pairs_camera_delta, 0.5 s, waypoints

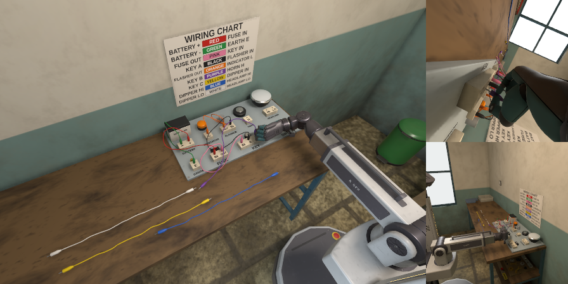R 203 -51 1050, -78 -16 60, -54 65 -54, 0, tips 18 37 105, 19 56 103, 7 34 78, -8 30 70, -17 31 62. Base. Camera 841, -3 -65 -76

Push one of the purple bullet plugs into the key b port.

position x=-3 y=-4 z=-2 rotation rx=-2.9 ry=+3.3 rz=-2.7 thumb thumb_x=+0 thumb_y=+3 thumb_z=-1 index index_x=+1 index_y=-3 index_z=-2 middle middle_x=+0 middle_y=+0 middle_z=+0 ring ring_x=+0 ring_y=+0 ring_z=-1 little little_x=+1 little_y=+0 little_z=+1 | base forward=+0 left=+0 turn_left=+0.0
